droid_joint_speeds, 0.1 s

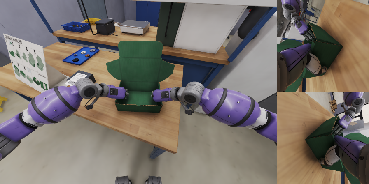R joints 70 55 -63 114 58 -40 -47, 505 -116 24, 57 -2 -82, 0 100 -3, 5, tips 14 33 125, 21 54 125, 4 53 125, -13 52 122. L joints 65 48 -52 110 64 -47 -61, 521 106 27, 58 -1 -81, 7 100 4, 16, tips 15 -34 123, 21 -65 125, 4 -63 125, -12 -60 121. Torso joints 401. Base. Head 0 50. Camera 173 0 476, 64 0 -77, 0 -100 0

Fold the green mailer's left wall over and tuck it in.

[0.01, -0.01, 0.00, -0.01, 0.00, -0.01, 0.00, 1.00, 0.000, 0.000, 0.000, 0.000, 0.000, 0.000, 0.000, 0.000, 0.000, 0.000, 0.000, 0.000, -0.08, -0.02, -0.03, -0.12, 0.02, 0.12, -0.13, 1.00, 0.000, 0.000, 0.000, 0.000, 0.000, 0.000, 0.000, 0.000, 0.000, 0.000, 0.000, 0.000, -0.001, 0.000, 0.000, 0.00, 0.00, 0.00]
